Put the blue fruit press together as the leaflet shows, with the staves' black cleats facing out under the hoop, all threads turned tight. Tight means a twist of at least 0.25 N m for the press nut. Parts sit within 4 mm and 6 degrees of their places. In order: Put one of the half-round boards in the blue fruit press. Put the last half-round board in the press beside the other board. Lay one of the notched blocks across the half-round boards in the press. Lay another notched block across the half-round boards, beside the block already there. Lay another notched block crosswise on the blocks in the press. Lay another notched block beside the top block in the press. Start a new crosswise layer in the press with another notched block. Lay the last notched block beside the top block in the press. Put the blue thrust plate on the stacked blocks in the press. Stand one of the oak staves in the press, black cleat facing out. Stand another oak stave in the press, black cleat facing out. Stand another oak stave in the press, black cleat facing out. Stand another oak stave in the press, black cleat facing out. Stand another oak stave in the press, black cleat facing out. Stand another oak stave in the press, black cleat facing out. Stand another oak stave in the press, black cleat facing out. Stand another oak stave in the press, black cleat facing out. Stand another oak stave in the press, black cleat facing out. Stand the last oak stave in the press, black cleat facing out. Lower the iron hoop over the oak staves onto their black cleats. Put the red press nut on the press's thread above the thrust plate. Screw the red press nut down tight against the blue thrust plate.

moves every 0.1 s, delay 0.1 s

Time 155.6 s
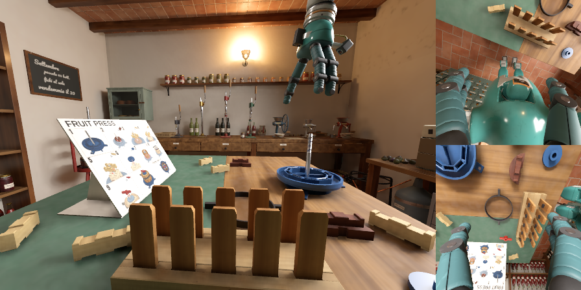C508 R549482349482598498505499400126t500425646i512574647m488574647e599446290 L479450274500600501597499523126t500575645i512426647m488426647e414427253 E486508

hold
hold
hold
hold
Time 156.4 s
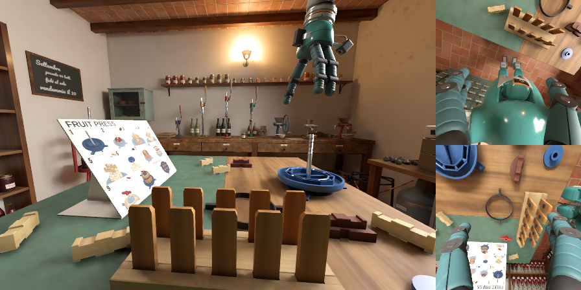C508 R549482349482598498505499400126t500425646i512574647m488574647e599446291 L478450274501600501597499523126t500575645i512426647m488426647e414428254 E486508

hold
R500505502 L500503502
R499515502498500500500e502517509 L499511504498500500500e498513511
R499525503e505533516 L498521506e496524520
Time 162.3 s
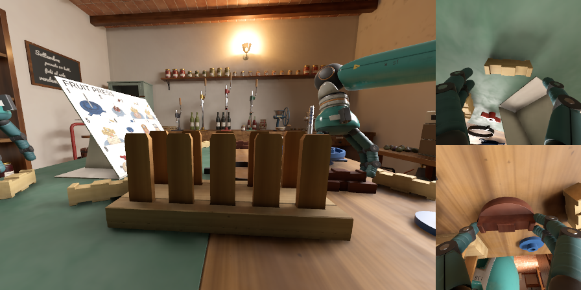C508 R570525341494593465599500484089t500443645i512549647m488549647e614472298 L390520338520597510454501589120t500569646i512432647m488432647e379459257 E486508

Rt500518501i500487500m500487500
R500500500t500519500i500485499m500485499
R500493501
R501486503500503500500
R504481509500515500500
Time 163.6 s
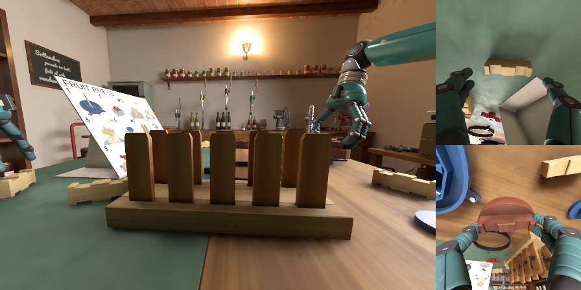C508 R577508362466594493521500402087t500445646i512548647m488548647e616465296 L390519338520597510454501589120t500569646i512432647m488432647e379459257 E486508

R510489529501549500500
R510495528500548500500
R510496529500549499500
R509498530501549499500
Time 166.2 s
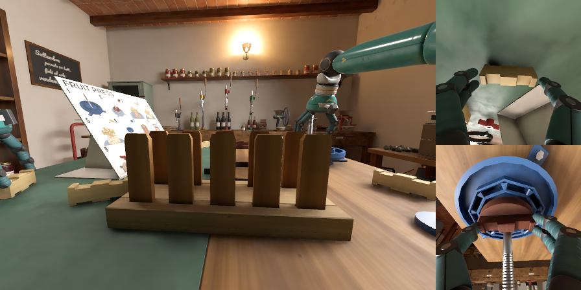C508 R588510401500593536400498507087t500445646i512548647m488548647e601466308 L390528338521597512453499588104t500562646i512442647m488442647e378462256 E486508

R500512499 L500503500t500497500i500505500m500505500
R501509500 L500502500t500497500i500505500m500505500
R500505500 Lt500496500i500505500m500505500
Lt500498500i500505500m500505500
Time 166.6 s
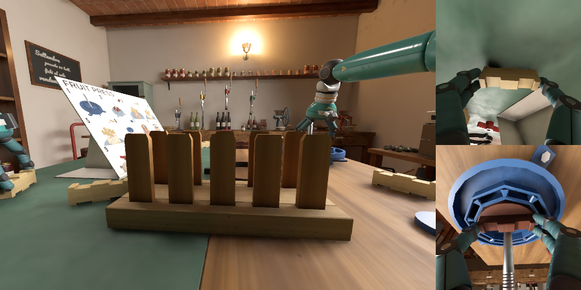C508 R588516401501593536400498508087t500445646i512548647m488548647e602468307 L390529338520597512453499588095t500559646i512447647m488447647e378463257 E486508

R500501500 Lt500495500
Lt500488501i500508501m500508501
Lt500482501i500512501m500512501
hold
Lt500481500i500515500m500515500
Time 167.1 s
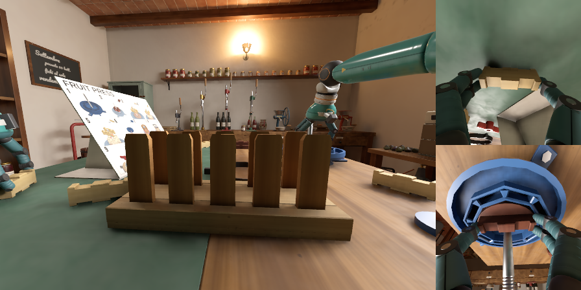C508 R588516401501593536400498508087t500445646i512548647m488548646e602469307 L390529338521597512453499588091t500557646i512449647m488449647e378463257 E486508

Lt500482500
Rt500514500i500489500m500489500 L500499500
R500500500t500505500i500496500m500496500 L501492500
Rt500499500i500501500m500501500 L504483500
Rt500498500i500502500m500502500 L516473499500498500500
Rt500497500i500504500m500504500 L530466497500497500500
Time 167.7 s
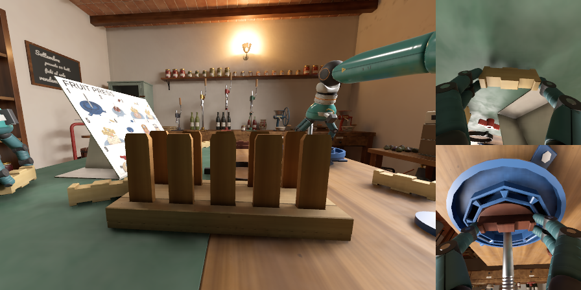C508 R588516401501593536400498508089t500443645i512549646m488549646e602468307 L391526338521597512453499588090t500556646i512449647m488449647e378461256 E486508

R501498500t500496500i500504500m500504500 L543461496500496501500
R500496500t500491500i500512500m500513500 L550461495499495500500
R500490500t500491500i500513500m500514500 L552460495499494500500
R499484498500498500500t500494500i500511500m500511500 L553460495500494500500
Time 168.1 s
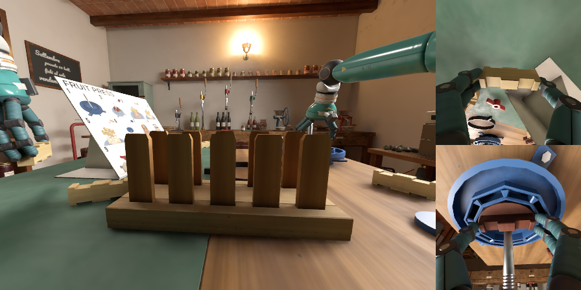C508 R588515401501593536400498508099t500438645i512555647m488555647e602468307 L408510336519597513448499585090t500556646i512449647m488449647e379453256 E486508

R493477491500492500500t500499500 L554460495500495500500e515479511
R484474481498484500500 L554461495499495499500e519476513
R475475469497475500500 L554461495499494499500e521478514
R468477461497468500500 L553462495500494500500e524478515
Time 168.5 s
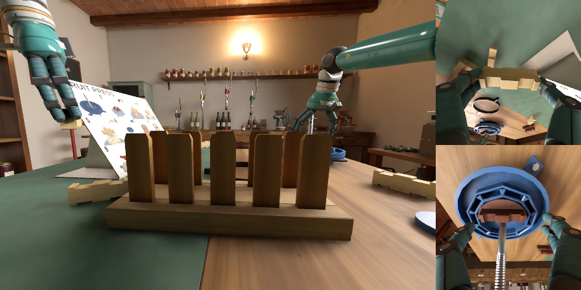C508 R583505395495594534401498490115t500433645i512565647m488566647e607463303 L434490334518597515439499580090t500556646i512449647m488449647e387441261 E486508

R465479456496464499500 L553462495500495500500
R463479455496463499500e511487489 L554460495500495499500
R464481455496463498500 L553462495499494499500
R464480456497463498500 L553462495499494500500
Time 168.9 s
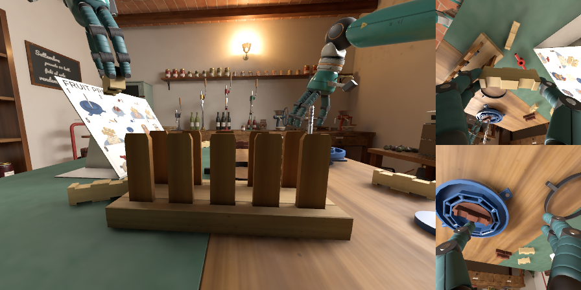C508 R569497378483595525416499446115t500433645i512565647m488566647e612459299 L455475331517597516434500575090t500556646i512449647m488449647e397434266 E486508

R466482460497466498500 L553462495500495500500
R470484465498471498500 L551463496500495500500
R475487471498476499500 L545468496500495500500
R481490477498481499500 L537474496500496500500
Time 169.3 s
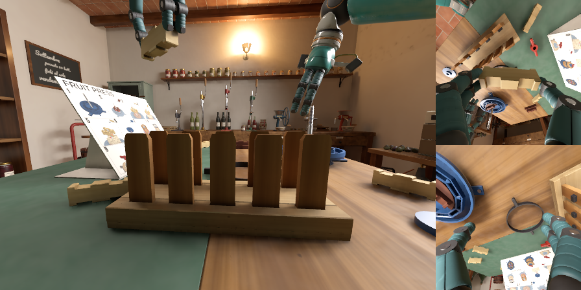C508 R555489360477597512452500412115t500433645i512565647m488566647e612457298 L478459329516597516428500569090t500556646i512449647m488449647e415424272 E486508

R486493484499486499500 L526481498
R490495490500491500500 L516487499500499499500
R495498495499496500500 L508494499
hold
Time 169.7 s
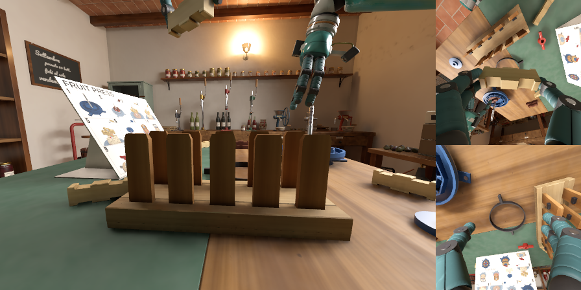C508 R549486352476597506473500404115t500433645i512565647m488566647e611456299 L490450328515597516425501566090t500556646i512449647m488449647e427419273 E486508

R500500500500500500500
hold
hold
hold
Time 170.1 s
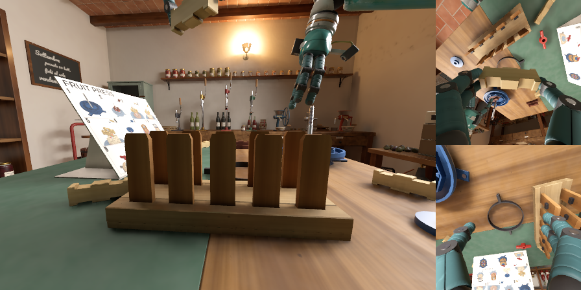C508 R548485352477597506474499403115t500433645i512565647m488566647e611456299 L491450327516597517425501566090t500556646i512449647m488449647e427419273 E486508

B500499499
B500497494
B499494488
B499490482
B499487476
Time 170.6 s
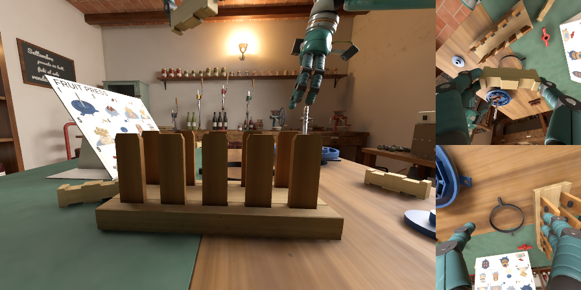C508 R548485352477597506474499404115t500433645i512565647m488566647e611456299 L491450328516597517425501566090t500556646i512449647m488449647e427419273 E486508

B498484470
B497481464
B497478459
L501499500 B497475453
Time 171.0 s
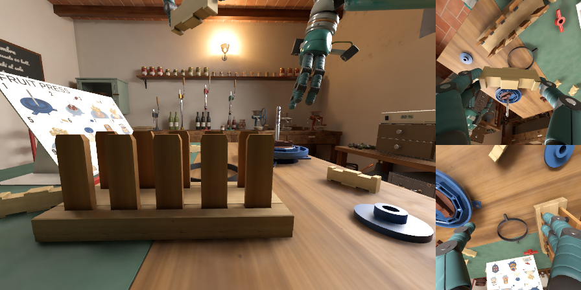C508 R548485352477597506474499404115t500433645i512565647m488566647e608456300 L491450328516597517425501566090t500556646i512449647m488449647e425419272 E486508

B497473449
B496470445
B496468441
L501500499501499500500 B495466437
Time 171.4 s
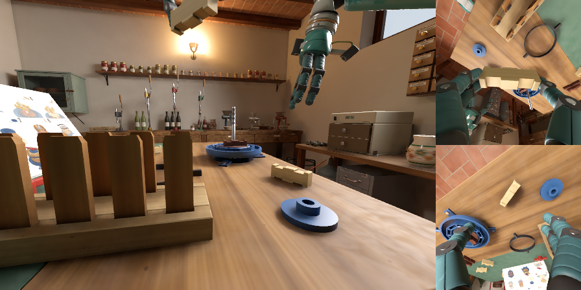C508 R548485352477597506474499404115t500433645i512565647m488566647e607456301 L491449328516597516425501566090t500556646i512449647m488449647e424419271 E486508

B495465435
B495464433
B494464430
B494463429
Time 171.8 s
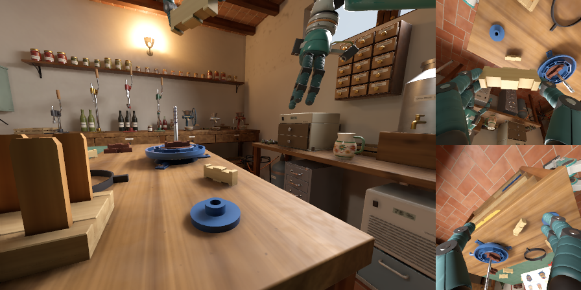C508 R548485352476597506474499404115t500433645i512565647m488566647e606456301 L491450328515597517424500565090t500556646i512449647m488449647e423419270 E486508

B494461428
B494461428
B494461427
B494463429
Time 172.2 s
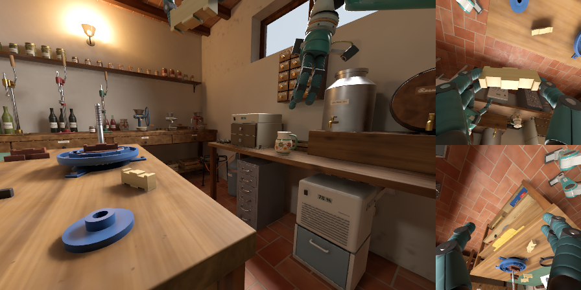C508 R548485352476597506474499404115t500433645i512565647m488566647e606456301 L491450328515597517424500565090t500556646i512449647m488449647e423419270 E486508

B495463430
L499499499 B495464432
B495465434
B495466437
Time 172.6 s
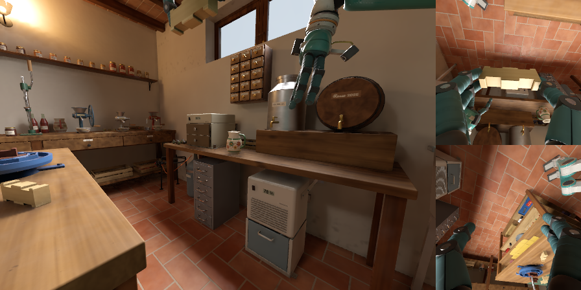C508 R548485352476597506474499404115t500433645i512565647m488566647e607456301 L491450328515597517424500565090t500556646i512449647m488449647e423419270 E486508

R500500499 B495468441
B496471445
B497473449
B497475453
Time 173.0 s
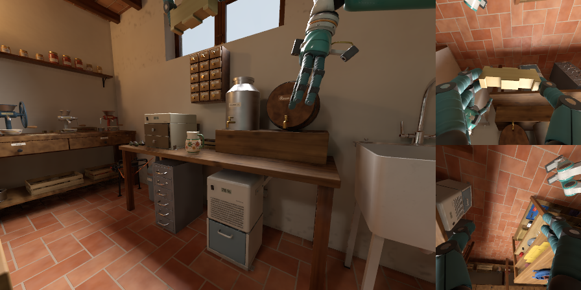C508 R548485352476597506474499404115t500433645i512565647m488566647e607456301 L491449328515597517424500565090t500556646i512449647m488449647e424419271 E486508

B497478459
B497481463
B498484470
B499487475
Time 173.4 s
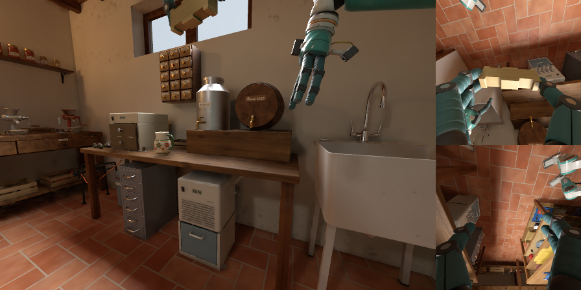C508 R548485352476597506474499404115t500433645i512565647m488566647e609456300 L491449328515597517424500565090t500556646i512449647m488449647e425419272 E486508

B499490481
B500493487
B500496494
hold
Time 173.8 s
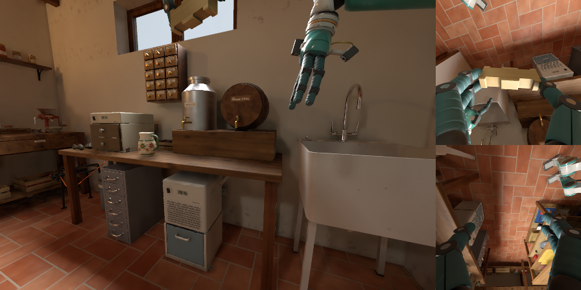C508 R548485352476597506474499404115t500433645i512565647m488566647e610456299 L491449328515597517424500565090t500556646i512449647m488449647e427419273 E486508

hold
hold
hold
hold
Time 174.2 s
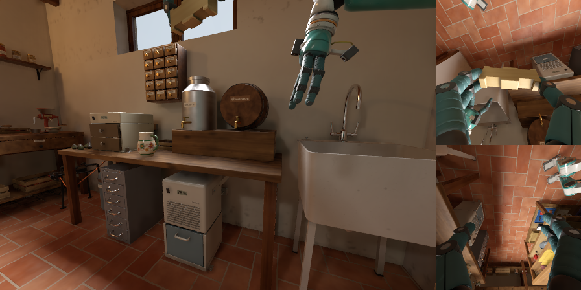C508 R548485352477597506474499404115t500433645i512565647m488566647e611456299 L491449328515597517424500565090t500556646i512449647m488449647e427419273 E486508

B501499501
B504498504
B508497509
B512495513
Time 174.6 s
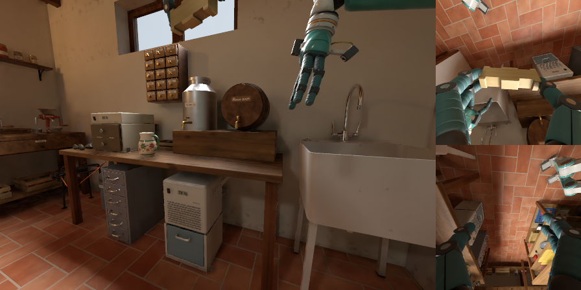C508 R548485352477597506474500404115t500433645i512565647m488566647e611456298 L491449328515597518424500565090t500556646i512449647m488449647e427419273 E486508

B517493517
B521491522
B525489526
B528488529
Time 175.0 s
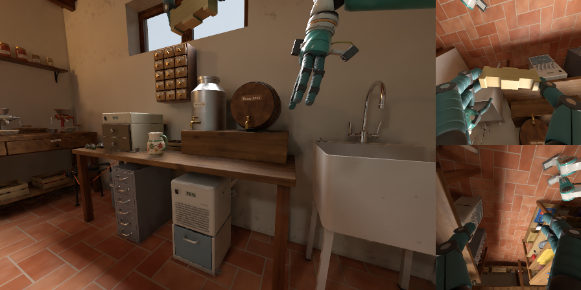C508 R548485352477597506474499404115t500433645i512565647m488566647e612456296 L491449328515597518424500565090t500556646i512449647m488449647e427419272 E486508

B532487533
B535486537
B539484541
B542483545
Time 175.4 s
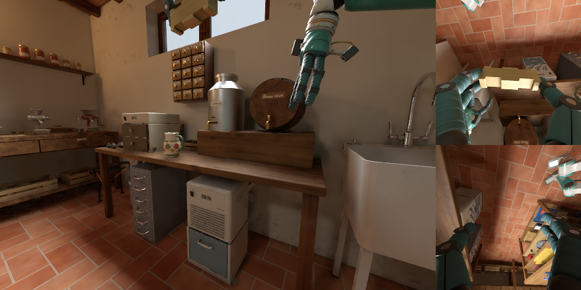C508 R548485352477597506474499404115t500433645i512565647m488566647e612456295 L491449328515597518424500565090t500556646i512449647m488449647e428419272 E486508

B546482548
B549481551
B552480554
B555479557
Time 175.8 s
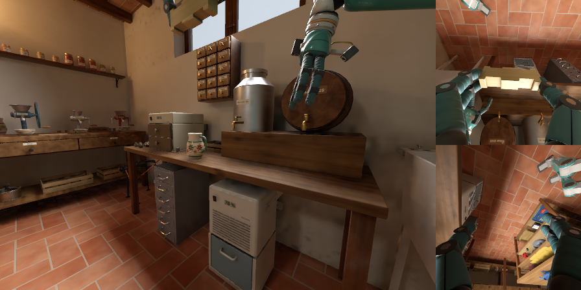C508 R548485352477597506474499404115t500433645i512565647m488566647e611456299 L491449328515597518424500565090t500556646i512449647m488449647e427419273 E486508

B557478559
B559477562
B561476564
B563476565
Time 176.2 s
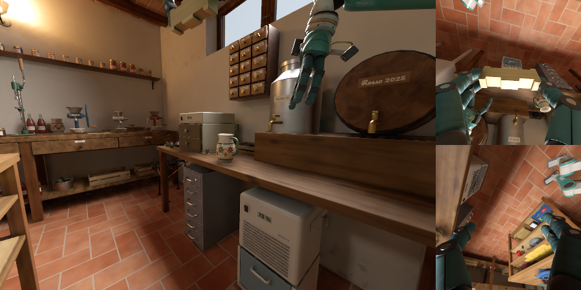C508 R548485352477597506474499404115t500433645i512565647m488566647e612456293 L491449328515597518424500565090t500556646i512449647m488449647e428419271 E486508

B566476568
B567475570
B568474571
B569474571
